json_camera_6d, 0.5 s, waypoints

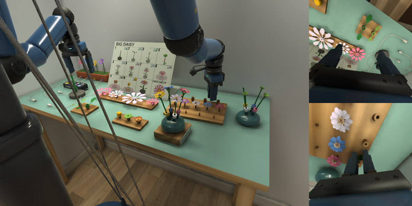R 270 -30 846, 12 85 51, -11 -50 86, 18. L -335 -152 831, 9 82 57, -98 -4 21, 94. Base. Camera 455, -7 -87 -48
{"right": {"position": [0.270, -0.030, 0.846], "rotation": [-0.987, 0.155, -0.034, -0.108, -0.497, 0.861], "gripper": 0.018}, "left": {"position": [-0.335, -0.152, 0.831], "rotation": [-0.194, 0.572, -0.797, -0.977, -0.038, 0.211], "gripper": 0.094}, "base": [0.000, 0.000, 0.000]}

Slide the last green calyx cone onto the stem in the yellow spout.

{"right": {"position": [0.309, -0.096, 0.741], "rotation": [-0.872, 0.341, -0.351, -0.435, -0.211, 0.876], "gripper": 0.013}, "left": {"position": [-0.335, -0.152, 0.830], "rotation": [-0.194, 0.572, -0.797, -0.977, -0.038, 0.211], "gripper": 0.094}, "base": [0.000, 0.000, 0.000]}
